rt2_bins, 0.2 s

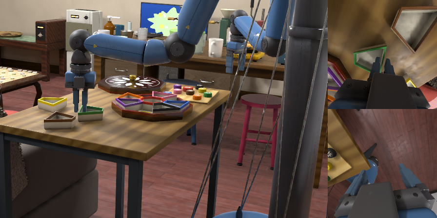R 366 -409 87, 0 0 -100, 0 -100 0, 94. L 475 418 35, 0 0 -100, 77 64 0, 16. Base. Camera -706 1531 480, 58 -77 -26, -79 -61 5

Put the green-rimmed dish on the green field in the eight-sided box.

0 128 128 128 128 128 128 0 128 128 128 128 128 128 230 128 128 128
